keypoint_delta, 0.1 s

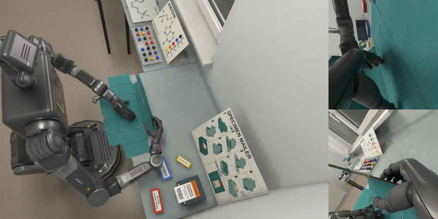R 22 1089 427, -65 8 76, 76 8 64, 45, tips 16 28 126, 22 85 127, 4 91 126, -13 94 122, -28 95 107. L -90 1186 539, 73 66 18, -30 6 95, 96, tips 13 12 123, 21 -101 125, 4 -105 126, -13 -105 122, -28 -103 103. Base. Camera 1200, 9 90 42, 99 -10 0

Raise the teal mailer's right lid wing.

R500501500484498486517503515t499475499i499505497m500499499r500497500l500498501 L500509502501500491494506513t509494502i505511503m500501500r500500500l500500500 B500500500
